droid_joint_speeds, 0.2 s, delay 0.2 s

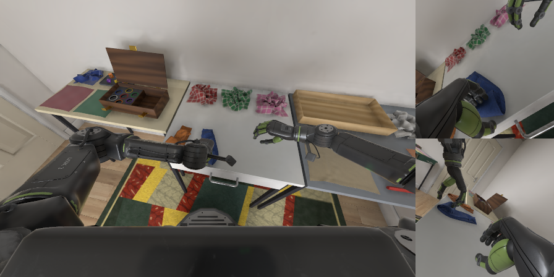R joints 42 71 -67 99 149 -34 -91, 446 -233 852, 21 44 -87, 39 78 49, 24, tips 15 27 124, 21 66 125, 4 67 125, -13 67 122, -27 68 110. L joints 63 23 -94 122 25 -90 88, 372 -2 820, -1 1 -100, -98 20 2, 45, tips 15 -17 125, 21 -77 126, 4 -77 125, -12 -77 122, -28 -79 109. Torso joints 399. Base. Head 0 55. Camera 94 -2 1361, 57 0 -82, 0 -100 0

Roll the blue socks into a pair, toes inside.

[0.00, 0.00, 0.00, 0.00, 0.00, 0.00, 0.00, 0.75, 0.000, 0.000, 0.000, 0.000, 0.000, 0.000, 0.000, 0.000, 0.000, 0.000, 0.000, 0.000, 0.000, 0.000, 0.000, -0.08, 0.02, -0.08, -0.01, -0.22, 0.05, 0.06, 0.53, 0.000, 0.000, 0.000, 0.000, 0.000, 0.000, 0.000, 0.000, 0.000, 0.000, 0.000, 0.000, 0.000, 0.000, 0.000, 0.000, 0.000, 0.000, 0.00, 0.00, 0.00]
